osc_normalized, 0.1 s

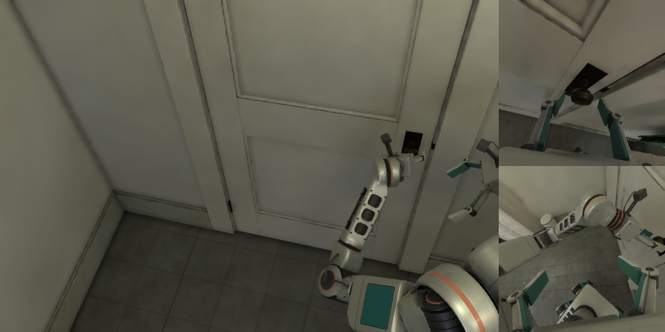R 318 51 1133, 33 58 -75, 76 -63 -16, 144. L 572 -40 948, 36 -69 -63, -66 -66 35, 75. Camera -170 798 2471, 53 -21 -82, -48 -87 -9

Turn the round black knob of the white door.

[0.000, 0.000, 0.000, 0.000, 0.000, 0.000, -1.00, 0.016, -0.034, -0.034, 0.000, 0.000, 0.000, 0.00]
